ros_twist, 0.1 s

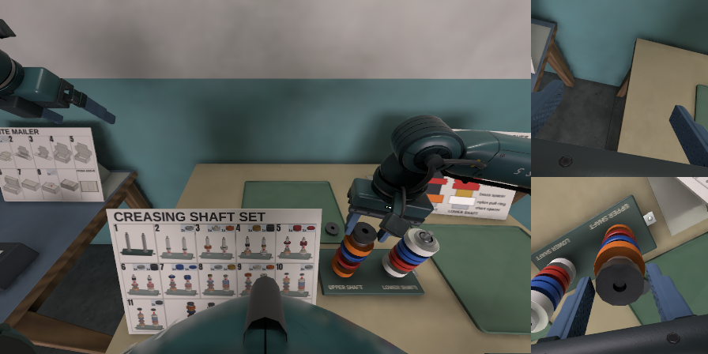R 320 -208 1030, 0 0 -100, 27 96 0, 54. L 502 409 1198, 62 0 -79, 0 -100 0, 110. Base. Head 0 41. Camera 113 0 1363, 75 0 -66, 0 -100 0

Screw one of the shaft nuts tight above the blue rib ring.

right_twist: {linear: {x: 0.001, y: 0.002, z: 0.005}, angular: {x: 0.02, y: -0.02, z: 2.11}}
right_gripper: {position: 0.054}
left_twist: {linear: {x: 0.000, y: 0.000, z: 0.000}, angular: {x: 0.00, y: 0.00, z: 0.00}}
left_gripper: {position: 0.110}
cmd_vel: {linear: {x: 0.000, y: 0.000}, angular: {z: 0.00}}
head: {pan: 0.00, tilt: 0.00}
